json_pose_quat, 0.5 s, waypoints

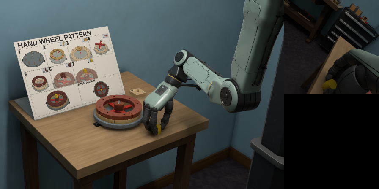R 430 66 26, 0 0 -100, -12 99 0, 19, tips 20 37 149, 31 75 150, 8 76 150, -13 49 77. Base. Camera -702 858 854, 75 -48 -45, -51 -86 6
{"arm": {"position": [0.430, 0.066, 0.026], "rotation": [0.001, -0.060, 0.998, 0.001], "gripper": 0.019, "thumb": [0.020, 0.037, 0.149], "index": [0.031, 0.075, 0.150], "middle": [0.008, 0.076, 0.150], "ring": [-0.013, 0.049, 0.077]}, "base": [0.000, 0.000, 0.000]}

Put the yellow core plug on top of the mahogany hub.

{"arm": {"position": [0.464, 0.083, 0.084], "gripper": 0.004, "thumb": [0.022, 0.060, 0.141], "index": [0.029, 0.064, 0.146], "middle": [0.008, 0.064, 0.145], "ring": [-0.013, 0.049, 0.071]}, "base": [0.001, 0.000, -0.001]}
